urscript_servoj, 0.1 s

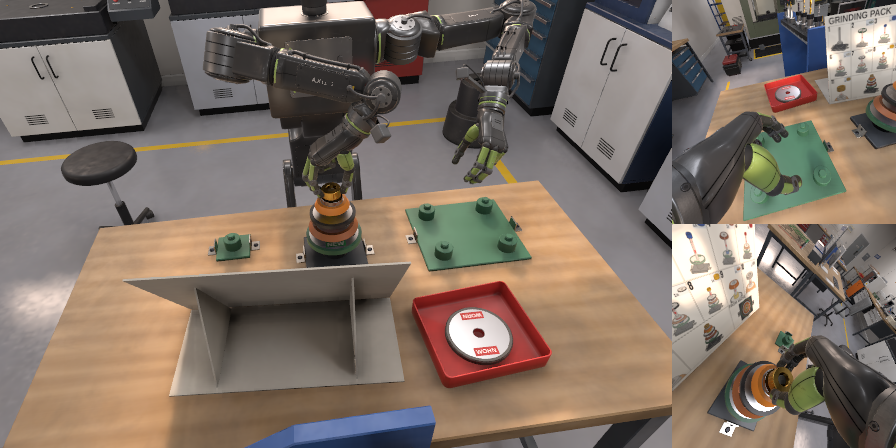R joints 109 -3 -107 75 104 -114 163, 459 -16 194, 0 0 -100, -3 -100 0, 32, tips 16 23 124, 24 69 125, 6 71 125, -10 43 56, -22 42 51. L joints 69 100 -76 133 80 -38 53, 380 299 155, 4 -47 -88, -100 -10 0, 62, tips 15 -8 124, 24 -85 125, 6 -85 126, -10 -40 66, -21 -40 59. Torso joints 464. Base. Camera 1176 -69 723, -75 6 -66, 12 99 -4
servoj([1.9075, -0.0528, -1.8678, 1.3039, 1.8105, -1.9907, 2.8488]) # right
rq_move(170) # right
set_thumb([0.016, 0.023, 0.124]) # right
set_index([0.024, 0.069, 0.125]) # right
set_middle([0.006, 0.071, 0.125]) # right
set_ring([-0.010, 0.043, 0.056]) # right
set_little([-0.022, 0.042, 0.051]) # right
servoj([1.2123, 1.7436, -1.3299, 2.3159, 1.3996, -0.6657, 0.9223]) # left
rq_move(90) # left
set_thumb([0.015, -0.008, 0.124]) # left
set_index([0.024, -0.085, 0.125]) # left
set_middle([0.006, -0.085, 0.126]) # left
set_ring([-0.010, -0.040, 0.066]) # left
set_little([-0.021, -0.040, 0.059]) # left
set_torso([0.464])
set_base([0.000, 0.000, 0.0000])

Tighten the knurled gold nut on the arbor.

servoj([1.9941, -0.1491, -2.0947, 1.1179, 2.1651, -1.9314, 3.0156]) # right
rq_move(210) # right
set_thumb([0.017, 0.038, 0.121]) # right
set_index([0.023, 0.060, 0.123]) # right
set_middle([0.006, 0.062, 0.122]) # right
set_ring([-0.010, 0.042, 0.056]) # right
servoj([1.2136, 1.7498, -1.3288, 2.3185, 1.4065, -0.6644, 0.9167]) # left
rq_move(91) # left
set_middle([0.006, -0.086, 0.126]) # left
set_ring([-0.009, -0.040, 0.066]) # left
set_torso([0.463])
